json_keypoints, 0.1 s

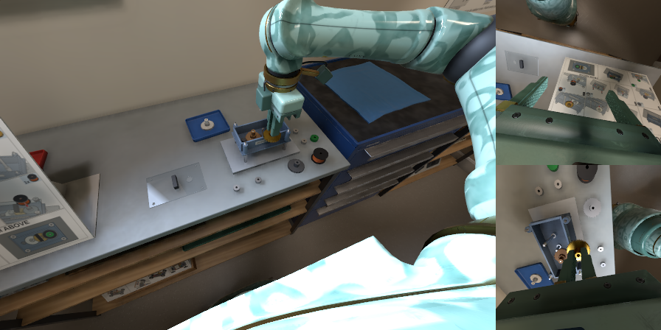R 461 -206 952, 1 0 -100, -100 -1 -1, 11. L 402 337 1106, 0 -1 -100, 1 100 -1, 110. Base. Head -21 55. Camera 168 -26 1279, 53 -20 -82, -36 -93 0
{"right": {"points": [459.2, -206.0, 1071.9, 476.4, -205.9, 952.1, 445.3, -206.2, 951.7]}, "left": {"points": [401.5, 337.9, 1225.9, 402.1, 401.8, 1105.3, 401.0, 271.8, 1106.5]}, "base": [0.0, 0.0, 0.000], "head": [-0.367, 0.963]}

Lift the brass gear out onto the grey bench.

{"right": {"points": [421.9, -207.1, 1041.4, 435.8, -206.7, 921.4, 408.6, -207.0, 921.3]}, "left": {"points": [402.0, 337.8, 1225.6, 402.6, 401.8, 1105.1, 401.5, 271.8, 1106.1]}, "base": [0.2, 0.1, 0.000]}
